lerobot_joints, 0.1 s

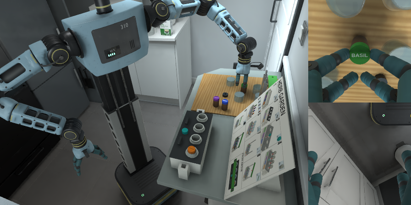R joints -10 84 -50 128 -141 53 149, 212 -319 -5, 0 0 -100, 0 100 0, 112, tips 19 -66 131, 19 66 131, -19 66 131, -19 -66 131. L joints 32 89 -65 90 -91 57 -55, 354 534 67, 0 0 -100, 55 -83 0, 24, tips 18 20 131, 19 -20 131, -19 -8 127, -19 8 127. Torso joints 904. Base. Camera 906 -324 761, -68 38 -62, 57 81 -14
{"right_j1.pos": -10.3, "right_j2.pos": 83.5, "right_j3.pos": -49.5, "right_j4.pos": 128.2, "right_j5.pos": -141.1, "right_j6.pos": 52.6, "right_j7.pos": 149.0, "right_grip.pos": 100, "right_thumb_x.pos": 18.6, "right_thumb_y.pos": -65.9, "right_thumb_z.pos": 131.2, "right_index_x.pos": 18.6, "right_index_y.pos": 65.7, "right_index_z.pos": 131.2, "right_middle_x.pos": -18.6, "right_middle_y.pos": 65.7, "right_middle_z.pos": 131.2, "right_ring_x.pos": -18.6, "right_ring_y.pos": -65.7, "right_ring_z.pos": 131.2, "left_j1.pos": 31.8, "left_j2.pos": 89.0, "left_j3.pos": -64.5, "left_j4.pos": 89.9, "left_j5.pos": -91.0, "left_j6.pos": 57.1, "left_j7.pos": -55.5, "left_grip.pos": 21, "left_thumb_x.pos": 18.4, "left_thumb_y.pos": 19.9, "left_thumb_z.pos": 130.7, "left_index_x.pos": 18.6, "left_index_y.pos": -20.1, "left_index_z.pos": 130.6, "left_middle_x.pos": -18.6, "left_middle_y.pos": -8.3, "left_middle_z.pos": 126.7, "left_ring_x.pos": -18.6, "left_ring_y.pos": 7.8, "left_ring_z.pos": 127.1, "t1.pos": 904.1, "forward.pos": 0.0, "left.pos": 0.0, "turn_left.pos": 0.0}

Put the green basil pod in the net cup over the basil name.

{"right_j1.pos": -10.3, "right_j2.pos": 83.5, "right_j3.pos": -49.6, "right_j4.pos": 128.2, "right_j5.pos": -141.1, "right_j6.pos": 52.6, "right_j7.pos": 149.0, "right_grip.pos": 100, "right_thumb_x.pos": 18.6, "right_thumb_y.pos": -65.8, "right_thumb_z.pos": 131.2, "right_index_x.pos": 18.6, "right_index_y.pos": 65.7, "right_index_z.pos": 131.2, "right_middle_x.pos": -18.6, "right_middle_y.pos": 65.7, "right_middle_z.pos": 131.2, "right_ring_x.pos": -18.6, "right_ring_y.pos": -65.7, "right_ring_z.pos": 131.2, "left_j1.pos": 32.0, "left_j2.pos": 89.4, "left_j3.pos": -64.4, "left_j4.pos": 90.4, "left_j5.pos": -90.9, "left_j6.pos": 57.5, "left_j7.pos": -55.3, "left_grip.pos": 8, "left_thumb_x.pos": 18.4, "left_thumb_y.pos": 11.6, "left_thumb_z.pos": 128.4, "left_index_x.pos": 18.6, "left_index_y.pos": -6.9, "left_index_z.pos": 126.5, "left_middle_x.pos": -18.6, "left_middle_y.pos": -8.6, "left_middle_z.pos": 126.7, "left_ring_x.pos": -18.6, "left_ring_y.pos": 7.1, "left_ring_z.pos": 126.9, "t1.pos": 904.1, "forward.pos": 0.0, "left.pos": 0.0, "turn_left.pos": 0.0}
